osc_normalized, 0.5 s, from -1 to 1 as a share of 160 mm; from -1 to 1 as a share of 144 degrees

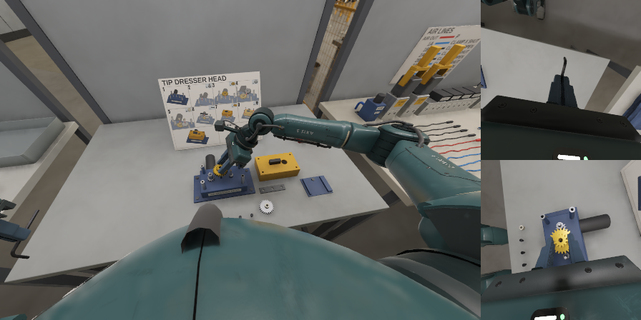R 442 -8 970, 1 58 -81, 100 1 1, 26. L 277 422 1048, 0 0 -100, -1 100 0, 4. Base. Head -10 50. Camera 105 -13 1398, 63 -11 -77, -17 -99 0

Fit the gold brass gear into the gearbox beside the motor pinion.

[0.001, 0.000, -0.054, 0.000, 0.000, 0.000, 1.00, 0.000, 0.000, 0.000, 0.000, 0.000, 0.000, 1.00, 0.000, 0.000, 0.000, 0.000, 0.000]
